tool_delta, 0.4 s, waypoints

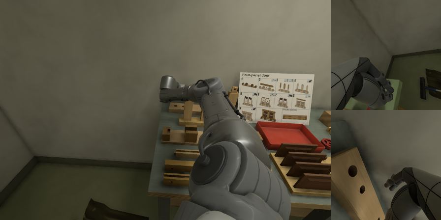R 156 537 883, 67 73 -11, 16 0 99, 93, tips 10 -3 135, 25 106 136, 7 107 135, -11 44 71. L -566 368 -10, 0 100 0, 60 0 -80, 0, tips 18 -45 134, 26 -55 135, 6 -53 135, -11 -45 65. Base. Head -57 34. Camera 1421, 0 57 82, 100 0 0

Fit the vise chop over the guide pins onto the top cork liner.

R523503562499500501502t500497500i500501500m500500500r500499501 L500500500500500500500t500497499i499502499m500500500r500500500
